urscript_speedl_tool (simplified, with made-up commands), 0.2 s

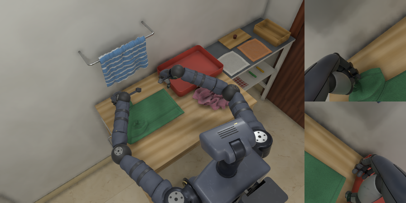R -15 1186 977, 0 100 0, -55 0 84, 44, tips 15 17 124, 21 77 125, 4 77 125, -12 76 122, -28 79 110. L -285 1235 880, -2 100 4, 54 5 -84, 0, tips 15 -52 119, 21 -55 126, 3 -51 123, -12 -49 122, -27 -51 109. Base. Camera 2099, -7 81 58, 100 8 0

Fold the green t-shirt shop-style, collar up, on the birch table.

right: speedl(in_tool([0.000, 0.000, 0.000, 0.00, 0.00, 0.00]), a=5)
right: rq_move(137)
right: set_thumb([0.000, 0.000, 0.000])
right: set_index([0.000, 0.000, 0.000])
right: set_middle([0.000, 0.000, 0.000])
right: set_ring([0.000, 0.000, 0.000])
right: set_little([0.000, 0.000, 0.000])
left: speedl(in_tool([0.003, 0.027, -0.060, 0.13, 0.01, 0.00]), a=5)
left: rq_move(255)
left: set_thumb([0.000, 0.000, 0.000])
left: set_index([0.000, 0.000, 0.000])
left: set_middle([0.000, 0.000, 0.000])
left: set_ring([0.000, 0.000, 0.000])
left: set_little([0.000, 0.000, 0.000])
set_base([0.000, 0.000, 0.00])
